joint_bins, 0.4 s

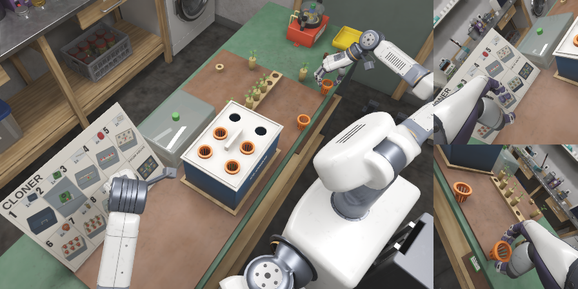R joints 113 102 -108 89 115 -72 -56, 400 -571 83, 0 0 -100, 77 64 0, 41, tips 15 17 124, 23 73 125, 6 74 125, -10 40 62, -21 39 56. L joints 77 72 -49 124 82 -87 35, 469 289 218, -2 1 -100, -97 24 3, 28, tips 15 -25 125, 23 -69 125, 7 -68 125, -10 -40 66, -21 -39 59. Torso joints 645. Base. Camera 37 406 1022, 41 -40 -82, -71 -71 -1

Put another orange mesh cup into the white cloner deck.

129 121 154 162 118 119 178 69 128 129 128 128 128 128 128 128 128 128 128 126 128 128 126 128 128 128 128 128 128 128 75 128 128 128 128 128 128 128 128 128 128 128 128 128 128 128 128 128 128 128
